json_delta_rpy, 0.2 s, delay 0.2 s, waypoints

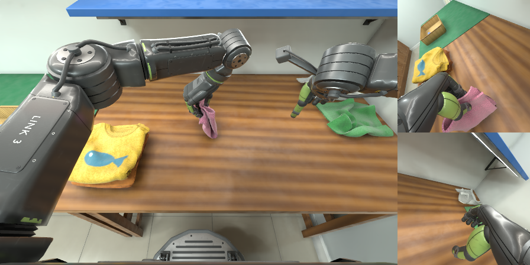R 461 -294 154, 13 -1 -99, 75 -66 11, 60, tips 15 9 124, 21 84 125, 4 84 125, -12 85 122, -28 87 109. L 513 -8 97, 10 -17 -98, 1 -99 17, 4, tips 15 -31 125, 21 -51 126, 3 -50 127, -12 -47 122, -28 -49 109. Base. Head 0 52. Camera 98 -2 488, 62 0 -78, 0 -100 0

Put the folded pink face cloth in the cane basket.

{"right": {"position": {"x": -0.4, "y": 0.5, "z": 0.3}, "rotation": {"roll": -0.1, "pitch": -0.2, "yaw": 0.0}, "thumb": {"thumb_x": 0.0, "thumb_y": -0.4, "thumb_z": 0.2}, "index": {"index_x": 0.0, "index_y": 0.2, "index_z": 0.1}, "middle": {"middle_x": 0.2, "middle_y": 0.8, "middle_z": -0.7}, "ring": {"ring_x": -0.5, "ring_y": -0.7, "ring_z": -0.3}, "little": {"little_x": 0.2, "little_y": -0.1, "little_z": -0.1}}, "left": {"position": {"x": -36.5, "y": 14.0, "z": 22.7}, "rotation": {"roll": 3.5, "pitch": 0.1, "yaw": -4.9}, "grip": 0.01, "thumb": {"thumb_x": 5.1, "thumb_y": -44.0, "thumb_z": -22.3}, "index": {"index_x": -3.2, "index_y": 26.0, "index_z": -14.0}, "middle": {"middle_x": 3.0, "middle_y": 14.4, "middle_z": -8.2}, "ring": {"ring_x": 0.0, "ring_y": 0.3, "ring_z": -0.1}, "little": {"little_x": -0.1, "little_y": 0.0, "little_z": 0.0}}, "base": {"forward": 0.1, "left": 0.0, "turn_left": 0.0}, "head": {"pan": 0.1, "tilt": 0.0}}
